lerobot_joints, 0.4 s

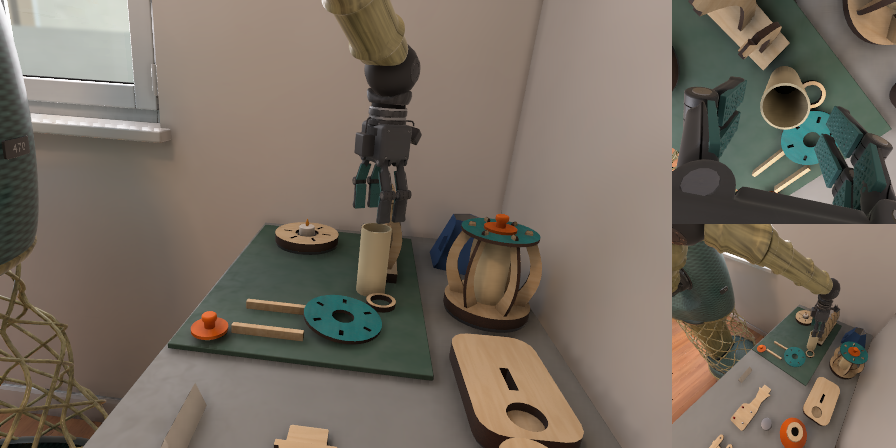R joints 126 11 41 92 -48 -56 34, 778 10 174, 0 0 -100, 31 -95 0, 78. Torso joints 602. Camera 624 -708 389, 11 94 -32, 99 -9 7
{"j1.pos": 126.2, "j2.pos": 11.0, "j3.pos": 41.3, "j4.pos": 92.3, "j5.pos": -48.1, "j6.pos": -56.4, "j7.pos": 33.7, "grip.pos": 69, "t1.pos": 601.7}

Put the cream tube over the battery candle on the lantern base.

{"j1.pos": 124.7, "j2.pos": 10.3, "j3.pos": 40.0, "j4.pos": 92.4, "j5.pos": -48.8, "j6.pos": -54.0, "j7.pos": 34.0, "grip.pos": 69, "t1.pos": 601.6}
